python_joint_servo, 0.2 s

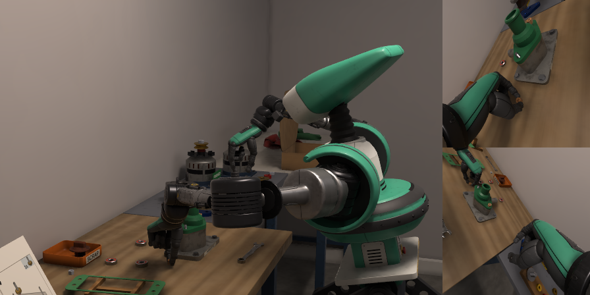R joints 141 90 -103 132 -80 72 -165, 421 -246 184, -1 2 -100, 86 51 0, 14, tips 15 26 124, 16 67 125, 7 43 74, -10 40 66, -21 39 60. L joints 117 65 -112 121 82 -42 11, 494 145 19, 1 0 -100, -69 73 -1, 2, tips 15 -34 123, 16 -58 125, 7 -44 67, -10 -40 60, -21 -40 54. Torso joints 165. Base. Camera -102 1554 575, 31 -94 -17, -95 -31 1
right.servo_j([2.467, 1.571, -1.795, 2.305, -1.404, 1.261, -2.885])
right.gripper.move(0.014)
right.move_thumb(0.015, 0.026, 0.124)
right.move_index(0.016, 0.067, 0.125)
right.move_middle(0.007, 0.043, 0.074)
right.move_ring(-0.010, 0.040, 0.066)
right.move_little(-0.021, 0.039, 0.060)
left.servo_j([2.037, 1.143, -1.955, 2.110, 1.439, -0.734, 0.199])
left.gripper.move(0.002)
left.move_thumb(0.015, -0.034, 0.123)
left.move_index(0.016, -0.058, 0.125)
left.move_middle(0.007, -0.044, 0.067)
left.move_ring(-0.010, -0.040, 0.060)
left.move_little(-0.021, -0.040, 0.054)
torso.move(0.165)
base.move(0.000, 0.000, 0.000)

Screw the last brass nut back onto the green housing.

right.move_thumb(0.014, 0.026, 0.124)
right.move_index(0.015, 0.067, 0.125)
right.move_little(-0.021, 0.040, 0.060)
left.servo_j([2.066, 1.156, -1.923, 2.118, 1.495, -0.779, 0.169])
left.gripper.move(0.000)
left.move_thumb(0.016, -0.041, 0.121)
left.move_index(0.017, -0.050, 0.123)
left.move_middle(0.007, -0.044, 0.065)
left.move_ring(-0.010, -0.041, 0.057)
left.move_little(-0.021, -0.040, 0.052)
